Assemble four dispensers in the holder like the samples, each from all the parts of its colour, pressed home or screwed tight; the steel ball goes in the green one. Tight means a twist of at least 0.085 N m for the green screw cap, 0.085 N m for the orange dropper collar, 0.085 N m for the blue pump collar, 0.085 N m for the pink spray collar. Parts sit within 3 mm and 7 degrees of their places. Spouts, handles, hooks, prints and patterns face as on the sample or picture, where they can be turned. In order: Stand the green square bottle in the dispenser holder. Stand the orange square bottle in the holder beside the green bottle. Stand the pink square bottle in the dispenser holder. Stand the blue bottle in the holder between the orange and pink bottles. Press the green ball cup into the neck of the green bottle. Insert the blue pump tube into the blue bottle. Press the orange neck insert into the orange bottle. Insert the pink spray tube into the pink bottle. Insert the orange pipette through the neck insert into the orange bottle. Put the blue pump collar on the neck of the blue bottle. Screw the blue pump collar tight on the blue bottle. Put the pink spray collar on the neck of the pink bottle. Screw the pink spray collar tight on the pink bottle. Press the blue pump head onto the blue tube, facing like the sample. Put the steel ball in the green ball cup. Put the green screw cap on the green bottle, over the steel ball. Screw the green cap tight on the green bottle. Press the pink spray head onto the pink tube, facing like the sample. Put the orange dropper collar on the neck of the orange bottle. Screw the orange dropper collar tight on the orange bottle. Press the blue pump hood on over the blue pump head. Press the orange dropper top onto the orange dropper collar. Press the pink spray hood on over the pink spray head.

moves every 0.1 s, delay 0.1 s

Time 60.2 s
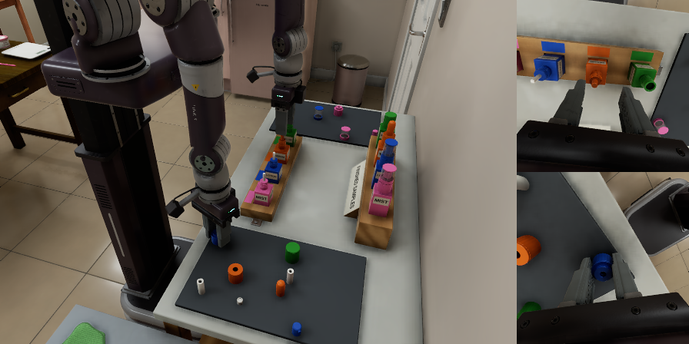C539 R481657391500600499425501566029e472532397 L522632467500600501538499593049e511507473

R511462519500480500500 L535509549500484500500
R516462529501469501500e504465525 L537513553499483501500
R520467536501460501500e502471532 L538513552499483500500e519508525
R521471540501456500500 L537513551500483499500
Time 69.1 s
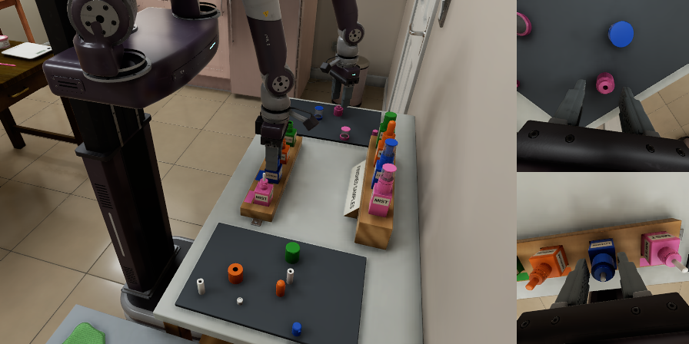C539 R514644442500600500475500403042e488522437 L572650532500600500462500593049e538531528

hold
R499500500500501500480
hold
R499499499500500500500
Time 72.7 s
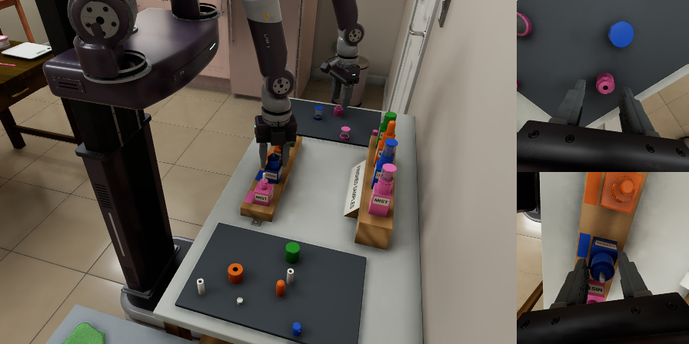C539 R514645442499600500599501511042e488523436 L572650532500600500462500593049e539531528

R499499500500468499500
R499499499500454500500
R499499499500446500500
R499499499501443500500e498501499 Le501501500
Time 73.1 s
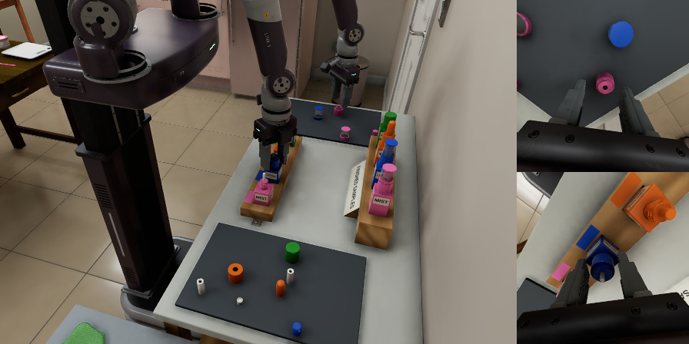C539 R514645442499600500577501563042e489523437 L572650532500600500462500593049e539531528

R498499499501444500500
R499499499500443500500
R499499500500443500500
R498499500500444500500
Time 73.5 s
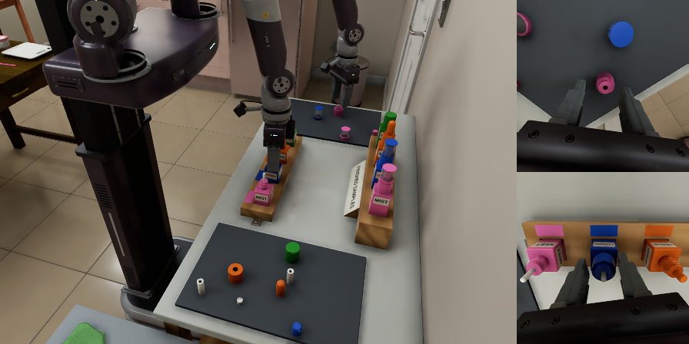C539 R514645442500600500501500600042e488523436 L572650532500600500462500593049e539531528

R498499499500444500500
R499499499500444500500
R499499499500443500500
R499499499500444500500e499501499 Le501501500
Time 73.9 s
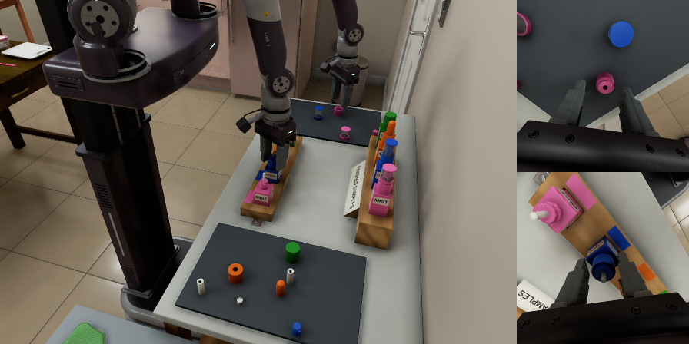C539 R514645442500600499425500566042e488522437 L572650532500600500462500593049e539531528

R499500500500444500500
R499500500501444500500
R498499499500444500500
R499499499500444500500
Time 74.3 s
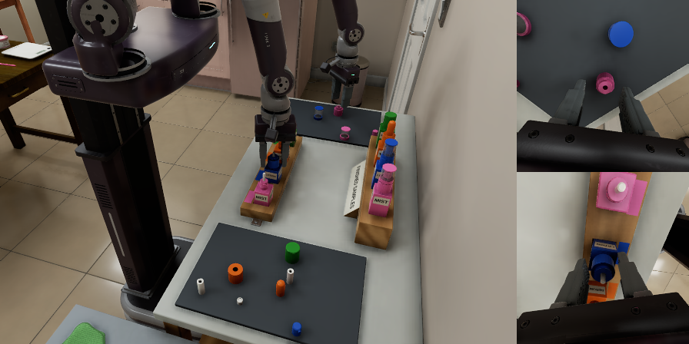C539 R513645442500600500401500486042e488522437 L572650532500600500462500593049e539531528

R500499500500443500500
R499499499501444500500e499500499
R498499499501450500500
R498499499500460500500
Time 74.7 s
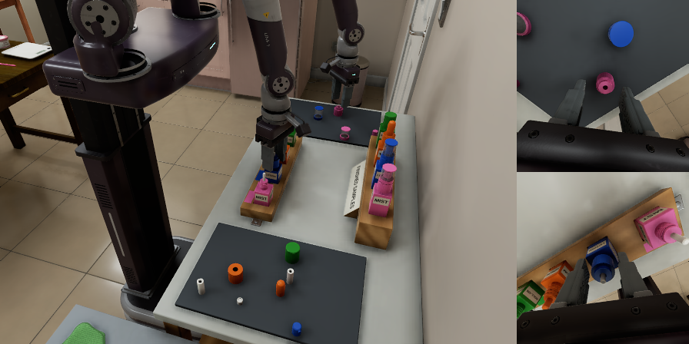C539 R514645442500600500446500416042e489522437 L572650532500600500462500593049e539531528

R499499500500475500500
R499500500500490500500
hold
hold
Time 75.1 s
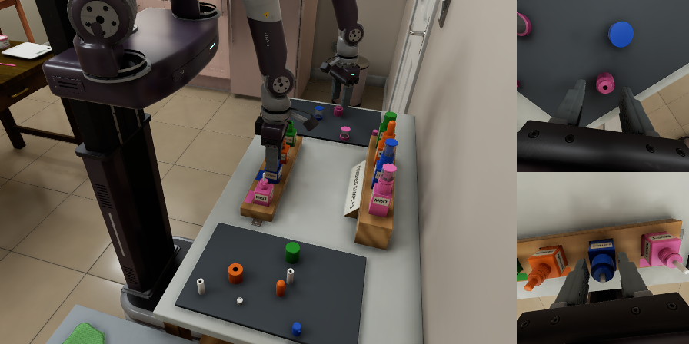C539 R514645442500600500475500403042e489522437 L572650532500600500462500593049e539531528

R499499499500500500480 L499500500
L499504501
R499499499500502499500 L498510502
R499499499500512499500 L498517502
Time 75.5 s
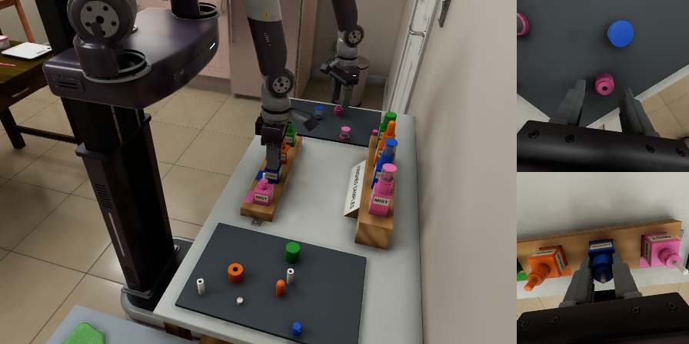C539 R514645442500600500475500403029e489522437 L572652532500600500462500593049e539532528

R498500500500523500500 L499521501
R498500500500538500500 L499517500
R499500499500550500490 L499510500
R499500499500555500500
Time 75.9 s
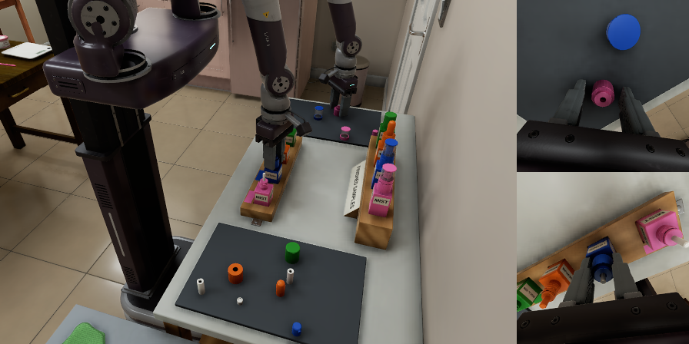C539 R514645442500600500434500424029e488522437 L572660533500600500462500593049e540540529

R499500499500556500500 L499500499
R499500499500556499500
R499500499499557499500
R499500499499557500500
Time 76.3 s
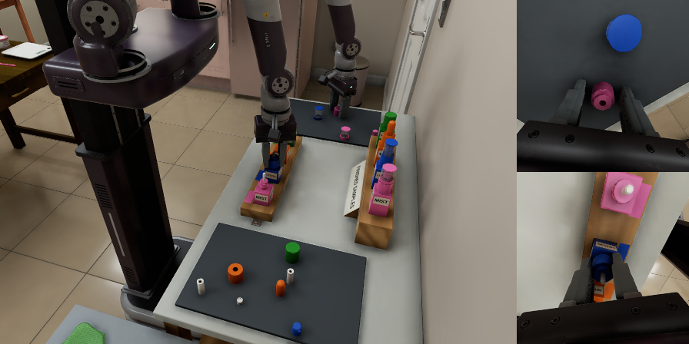C539 R514645442500600500400500500028e489522437 L572661533500600500462500593049e540541529

R499500499500556500500
R499500499500556500500
R499500499499556500500
R499500499499557500500
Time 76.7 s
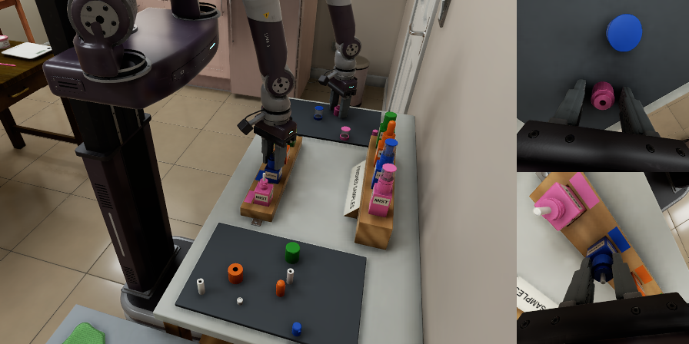C539 R514645442500600500436500577028e489522437 L572661533500600500462500593049e540541529

R499500499499556500500
R499500499500556500500e497503499 Le501501500
R499501499500557500500
R499501499499556500500
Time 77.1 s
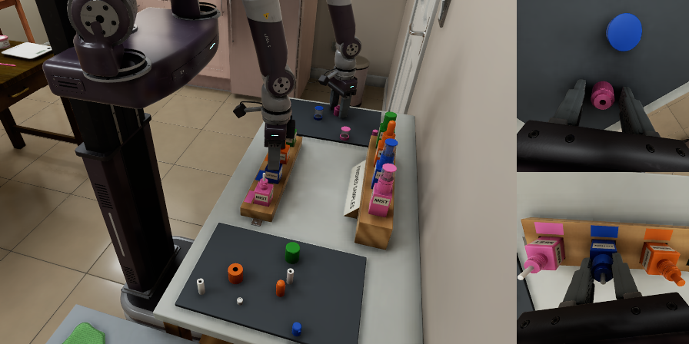C539 R514645442499600500517500598028e489523436 L572661533500600500462500593049e540541529

R499501499499556500500
R499501499499556500500
R499501499499554500500
R499501498499546500500
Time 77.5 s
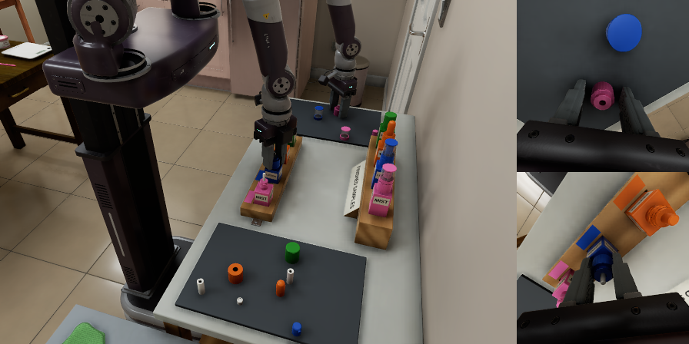C539 R514645442499600500586501551029e489523436 L572661533500600500462500593049e540541529

R498500498500535499500
R498500499500520500500
R498500501500508500500
hold
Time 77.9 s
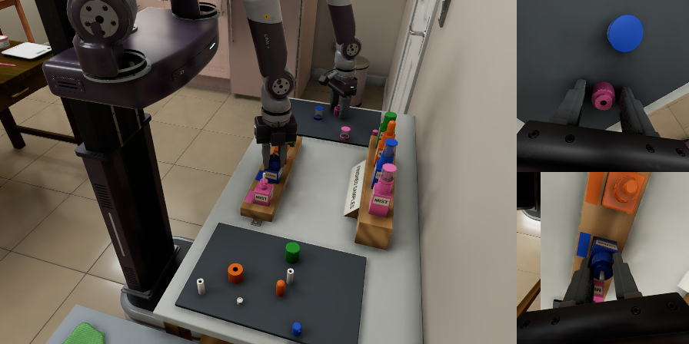C539 R514646441500600500599500512029e489523436 L572661533500600500462500593049e540541528

R499500500
R499500500500501500513 L499498500500500500471
hold
hold
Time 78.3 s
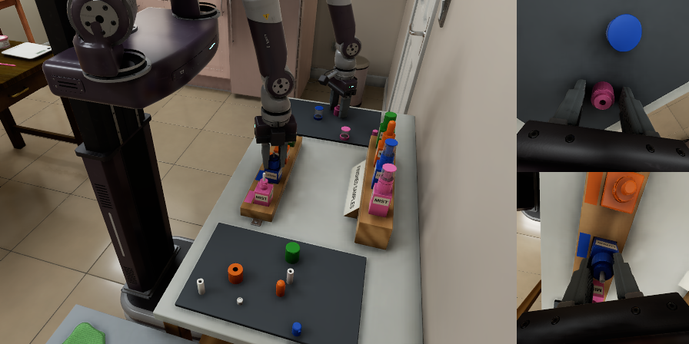C539 R514646442500600500599500511042e489523436 L572661533500600500462500593034e540541529

L499499499
R499498499
R498491499
R498482499 L498498499
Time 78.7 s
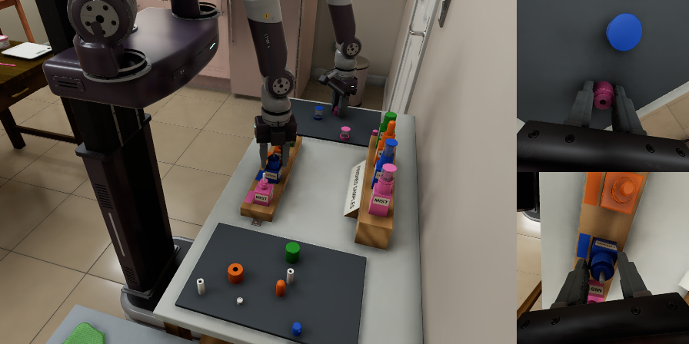C539 R514645442500600500599500511042e489523437 L572661533500600500462500593029e540541529

R499473500 L497492498500499500500
R499468498500499500500 L496483495500498500500
R499469489500491501500 L492472486500496500500
R501474477500481501500 L486464475500493500500
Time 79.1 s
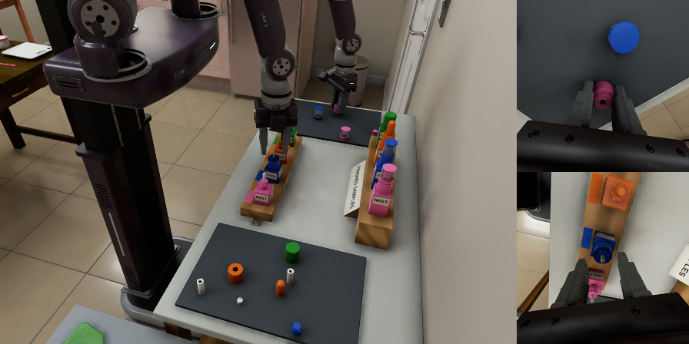C539 R514633441500600500599500513042e485514436 L571656532500600500460500592029e540537528

R502489460500468500500 L478469463500490501500
R502503446500456500500e502504468 L473479453500487501500
R503510441500451500500e505511465 L471486449500485500500
R503511441500451500500e506512465 L470488448499485500500
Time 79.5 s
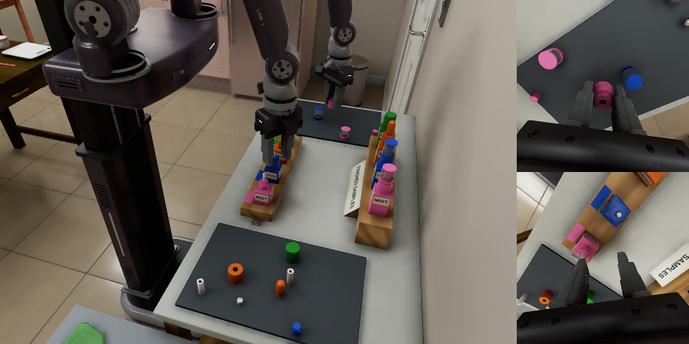C539 R515630422500600501578500562042e483510425 L562644515501600501445500584029e537522517

R503512441499450500500e506514464 L469489448499485501500
R502513441499450500500e505516465 L469489448499485501500
R503513441499450499500e503519464 L470489448499485501500e492494477
R503513441499451499500 L469490449500485501500e483490459
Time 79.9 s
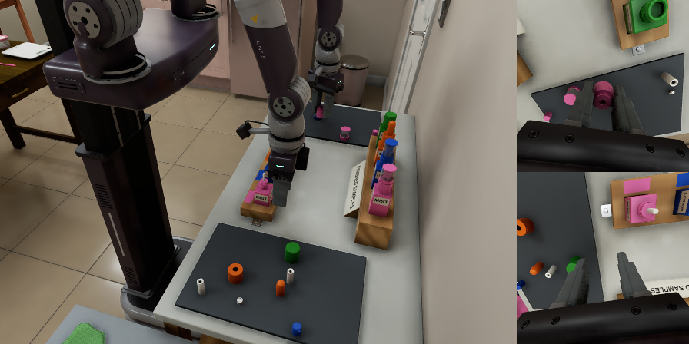C539 R516636397499600501515499599042e485516409 L548639493500600500428500569029e531515500

R503513441499450499500 L469490448500484500500e478490456
R502513442499451500500 L470489448500485500500e476492460
R503513441499450500500 L469489448499485501500e473492461
R503513441499450499500 L469490449499485501500e472494464
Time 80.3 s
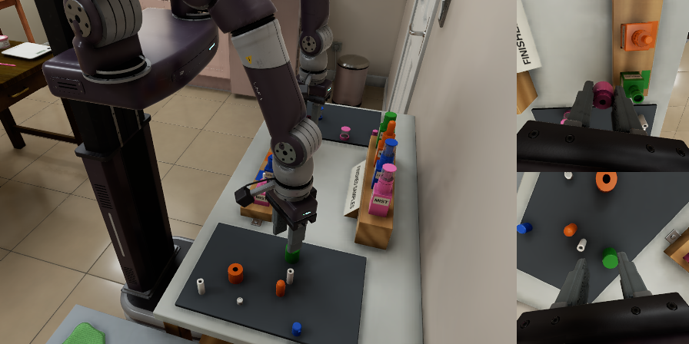C539 R518641371499600501443499582042e485525394 L535635470500600501414500550029e521510482

R503514442499451499500 L470490449499484500500e471495467
R503515444498452499500 L470491448499484500500e470498468
R503514453498459499500 L470493449499485501500e471501471
R502512464499469499500 L469494450499485501500e472504473
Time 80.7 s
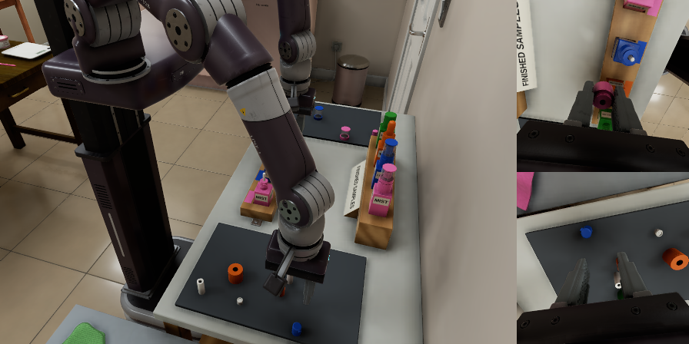C539 R519648346500600501403500523042e484538379 L522631447501600501404501528029e508507467

R501508477499480499500 L470494449499485501500e472505475
R500504488499489499500 L471495451499485501500e474508477
L475501460499488500500e479512480
L482507471499491500500e487515484
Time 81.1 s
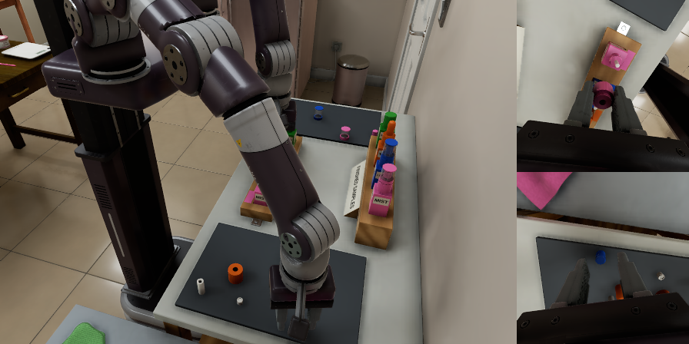C539 R520651336500600501400500497042e483547374 L509629426500600501400500507029e495509456

R500499501499500500500 L490509485e494514489
L496507495e500509495
L499504500e501505498
Le500502499
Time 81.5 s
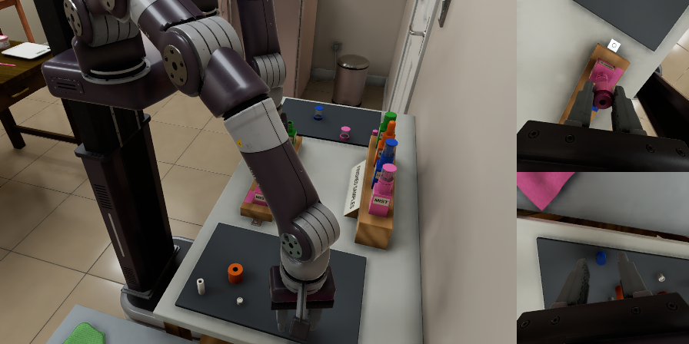C539 R520651336500600500400500496042e483547374 L506633420500600500400500501029e491514451

hold
hold
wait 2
R500498503 L500500502
L500500503500499500500
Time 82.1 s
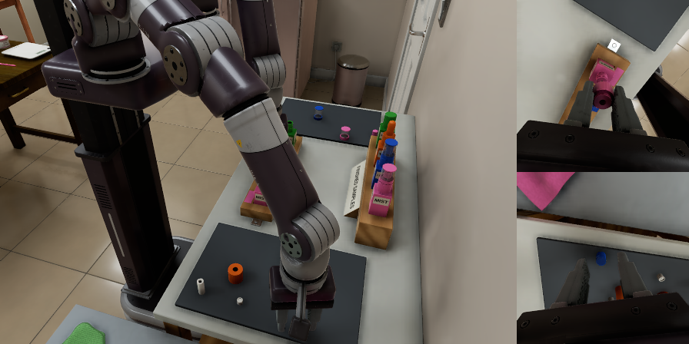C539 R520651336500600500400500496042e483547374 L506633420500600500400500501029e492514451

hold
R499499502
hold
hold
L499504501
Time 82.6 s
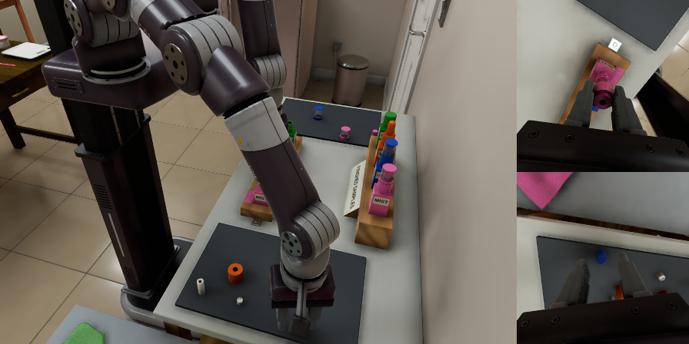C539 R520651337500600500400500496042e483547374 L506633420500600500400500500029e492514451

L499510501501500500500
L499515501
L499517501
L499518501
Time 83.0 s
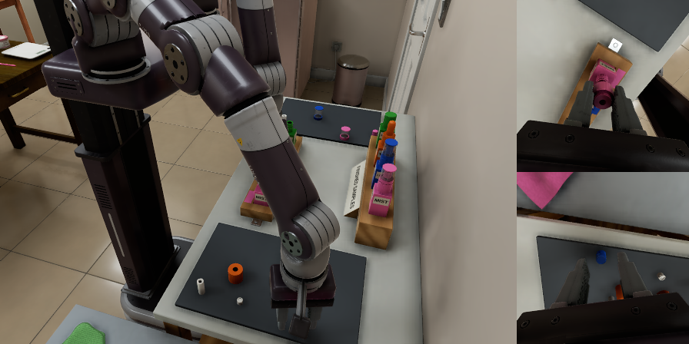C539 R520651337500600500400500496042e483547374 L506637420500600501400500500029e492518450

L499517501500501500500
L499511502500509500500
L500503501499520500500
L499501501500535500500
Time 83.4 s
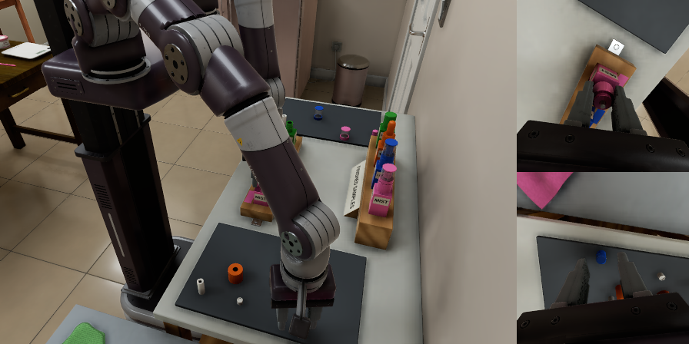C539 R520651337500600500400500496042e483547374 L506644420500600502400500506029e493524448

L499501501500549500500
L500501501500555500500
L500501501500557500500
L500501501500557500500
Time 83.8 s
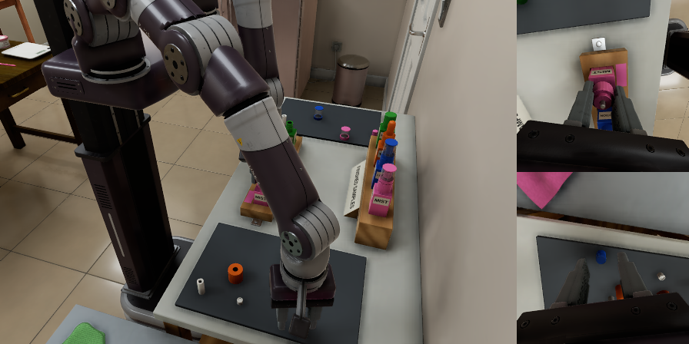C539 R520651337500600500400500496042e483547374 L506644420501600501426500567029e493524448

L500501501500557500500
L500501501500557500500
L500501501500557500500
L500501501499557500500
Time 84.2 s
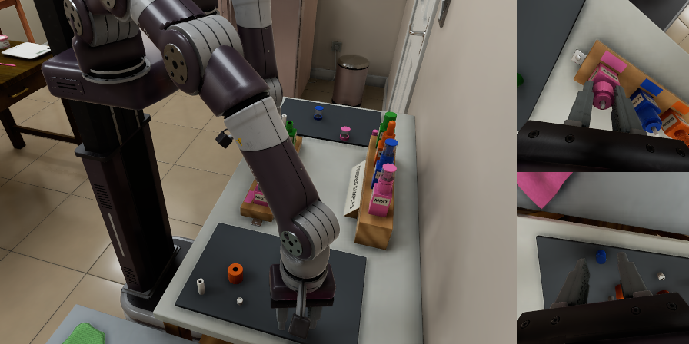C539 R520651337500600500400500496042e483547374 L506644421501600501503499600029e492524448

L500501501499557500500
L500501501500557500500
L500501500500556500500
L500501500500556500500
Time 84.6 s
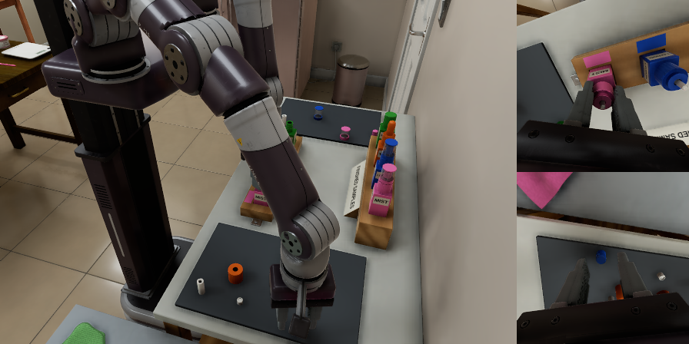C539 R520651337500600500400500496042e483547374 L506644421501600499578500562029e493523448

L500501500500557500500
L500501500499557500500
L500501500499558500500
L499501500500557500500
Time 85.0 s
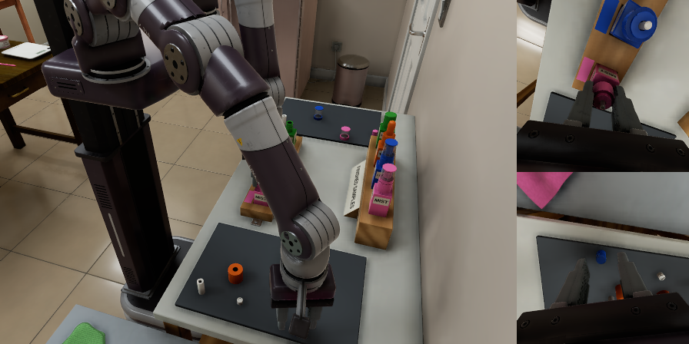C539 R520651337500600500400500496042e483547374 L506644421500600499598500480029e493524448

L499501500499556500500
L499501500499549500500
L500500500499538500500
L499500500499523500500
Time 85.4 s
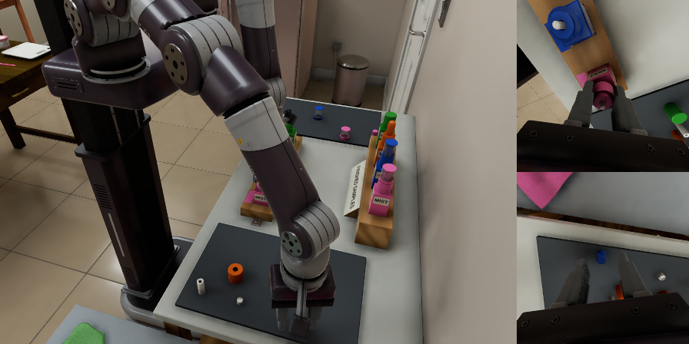C539 R520651337500600500400500496042e483547374 L506644421499600500553500415029e493524449

hold
hold
L499500501500500500513
hold
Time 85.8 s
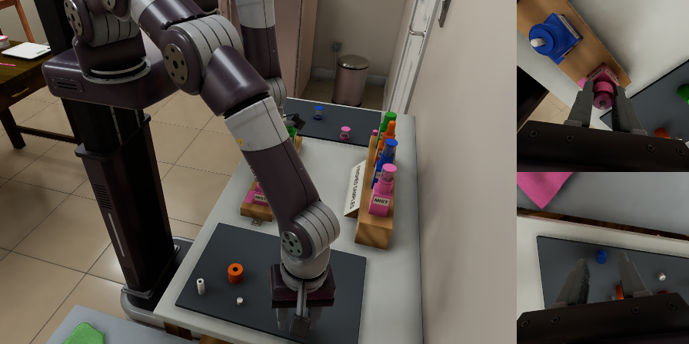C539 R520651337500600500400500496042e483547374 L506644420499600500535500406029e493524449

hold
L500499501
hold
L499499501499491500500
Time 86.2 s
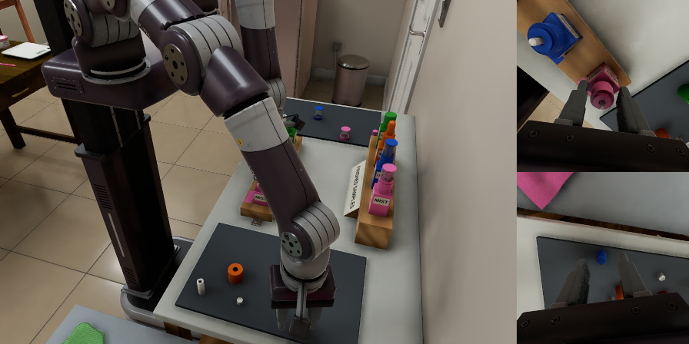C539 R520651337500600500400500496042e483547374 L506645420499600500535500406042e493524448

L499499501499480500500
L500499502500465500500
L500499502500451500500
L499499501499446500500
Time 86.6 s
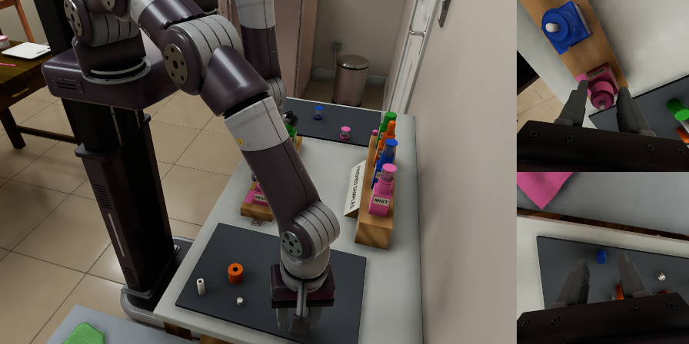C539 R520651337500600500400500496042e483547374 L506645420499600499562500422042e494524449

L499499501499444500500
L499498502500444501500
L499499502500444501500
L500499501500443500500
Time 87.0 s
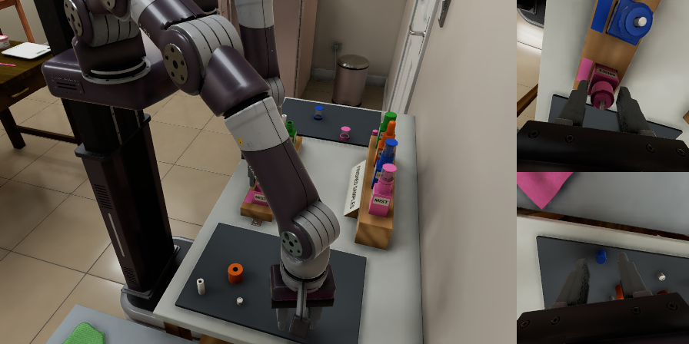C539 R520651337500600500400500496042e483547374 L506644421500600498600500495042e493524449

L499499501500444500500
L499499501499444501500
L499499501499444501500
L499499501500444500500
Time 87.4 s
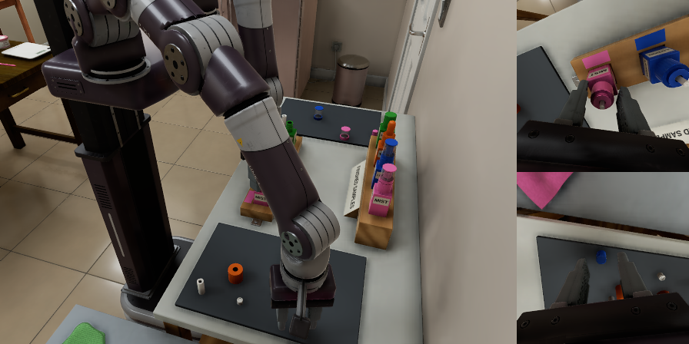C539 R520651337500600500400500496042e483547374 L506644421501600498568501573042e493524449

L499499501500443500500
L499499501500443501500
L499499501500444501500
L499500501499444500500
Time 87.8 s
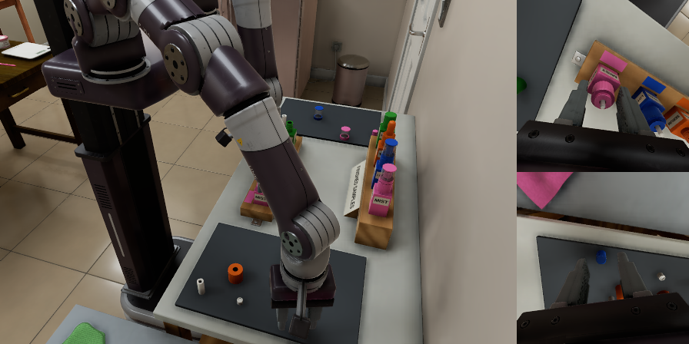C539 R520651337500600500400500496042e483547374 L506644420501600500487501599042e492524449

L499499501499444500500
L500499501500444501500
L500499501500444501500
L499499502500452500500
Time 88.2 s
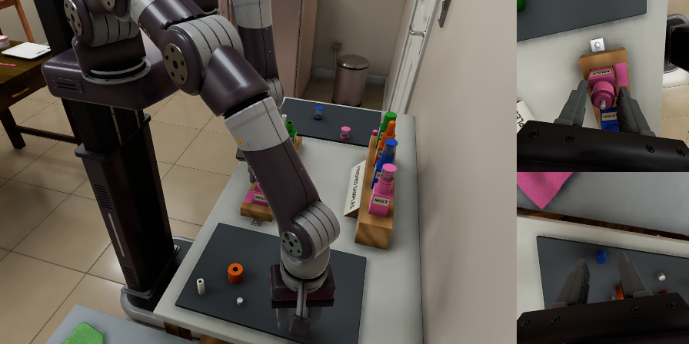C539 R520651337500600500400500496042e483547374 L506644420501600500417500555042e493524449

L499499501499463500500
L499499501499478500500
L499499502500492500500
hold
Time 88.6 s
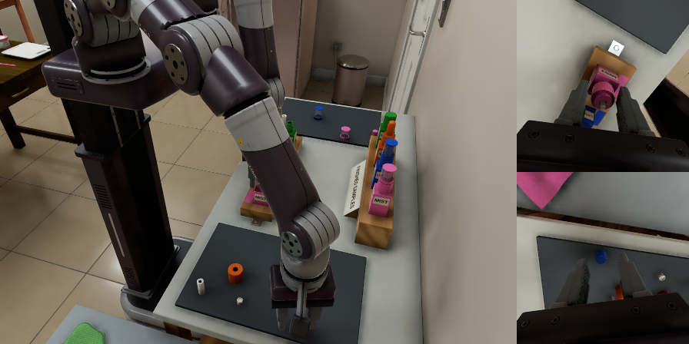C539 R520651337500600500400500496042e483547374 L506644420500600500400500501042e493524449

hold
L500500501500501500480
hold
L499499501500500500500
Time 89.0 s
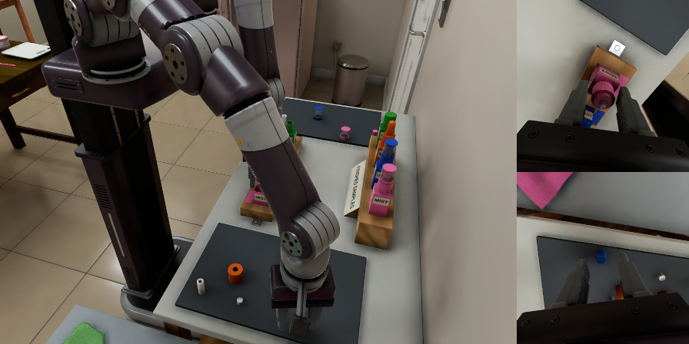C539 R520651337500600500400500496042e483547374 L506645420500600500400500501029e493524449

hold
hold
L500499501500509500492
L500499501500520500500
L499499501499535500500
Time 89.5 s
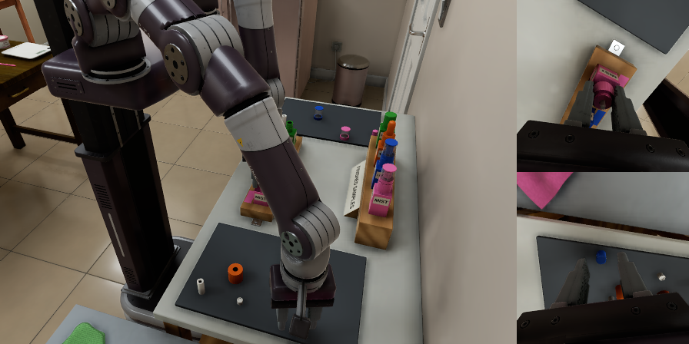C539 R520651337500600500400500496042e483547374 L506645420500600501400500506028e493525449

L499499501499549500500
L499499501500555500500
L499499501500555500500
L499499501500556500500
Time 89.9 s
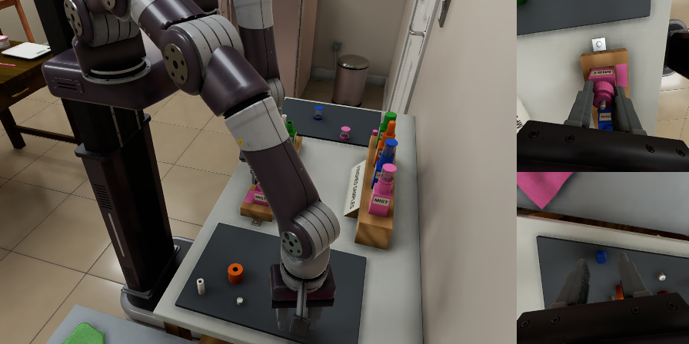C539 R520651337500600500400500496042e483547374 L506645420500600500426500567028e493525449

L499499501500557500500
L499499501500556500500
L500499501500556501500
L500499501500556501500
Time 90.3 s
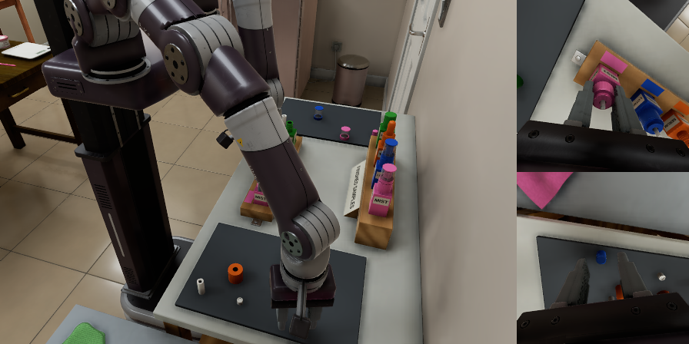C539 R520651337500600500400500496042e483547374 L506645421501600500504500600028e492525449

L499500501499557500500
L499500501499556500500
L499499500500556500500
L499499500500556500500
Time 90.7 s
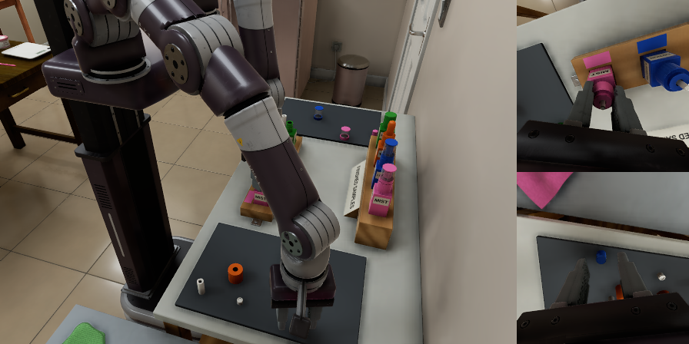C539 R520651337500600500400500496042e483547374 L506645421500600500578500562028e493525449

L500500501499556500500
L500500501499556500500
L499500501500557500500
L499500501500557499500
